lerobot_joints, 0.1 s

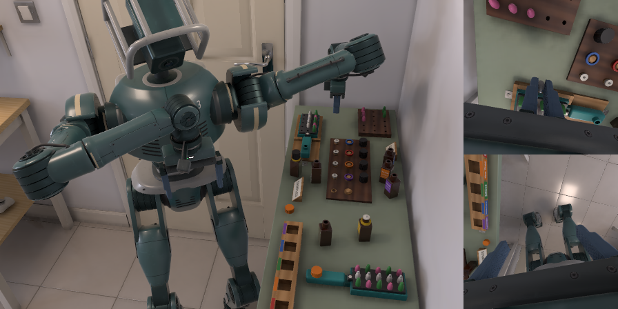R joints 108 12 -78 112 -68 97 -76, 288 20 242, 0 0 -100, 0 -100 0, 110. L joints 141 59 64 110 74 63 73, -134 569 88, -1 1 -100, 90 -43 -1, 10. Torso joints 372. Base. Camera 1098 -28 952, -78 14 -61, 23 97 -7
{"right_j1.pos": 107.6, "right_j2.pos": 11.6, "right_j3.pos": -77.9, "right_j4.pos": 112.5, "right_j5.pos": -67.9, "right_j6.pos": 97.3, "right_j7.pos": -75.9, "right_grip.pos": 100, "left_j1.pos": 141.0, "left_j2.pos": 59.4, "left_j3.pos": 64.1, "left_j4.pos": 109.8, "left_j5.pos": 73.9, "left_j6.pos": 63.1, "left_j7.pos": 73.4, "left_grip.pos": 9, "t1.pos": 372.3, "forward.pos": 0.0, "left.pos": 0.0, "turn_left.pos": 0.0}

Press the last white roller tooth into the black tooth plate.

{"right_j1.pos": 107.6, "right_j2.pos": 11.7, "right_j3.pos": -77.9, "right_j4.pos": 112.5, "right_j5.pos": -67.9, "right_j6.pos": 97.3, "right_j7.pos": -75.9, "right_grip.pos": 100, "left_j1.pos": 140.9, "left_j2.pos": 55.6, "left_j3.pos": 64.0, "left_j4.pos": 121.5, "left_j5.pos": 76.3, "left_j6.pos": 60.5, "left_j7.pos": 64.6, "left_grip.pos": 6, "t1.pos": 372.3, "forward.pos": 0.0, "left.pos": -0.2, "turn_left.pos": 0.0}
